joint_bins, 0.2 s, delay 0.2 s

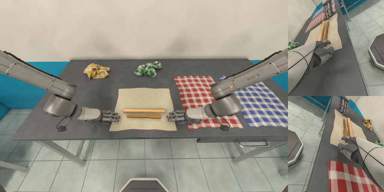R joints 103 63 -141 119 -151 -3 -129, 437 -244 801, -1 -3 -100, 30 95 -3, 40, tips 30 104 101, 29 155 104, 5 166 110, -19 156 105. L joints 103 64 -142 119 -150 -3 -130, 433 251 801, -1 4 -100, -32 95 4, 39, tips 30 -104 101, 29 -155 105, 5 -166 110, -19 -156 105. Torso joints 690. Base. Head 0 48. Camera 134 0 1387, 67 0 -75, 0 -100 0

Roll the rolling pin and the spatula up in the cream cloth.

126 128 129 127 128 129 127 100 128 128 128 128 128 128 128 128 128 128 128 128 125 128 130 127 127 129 127 98 128 128 128 128 128 128 128 128 128 128 128 128 128 128 128 128 128 128
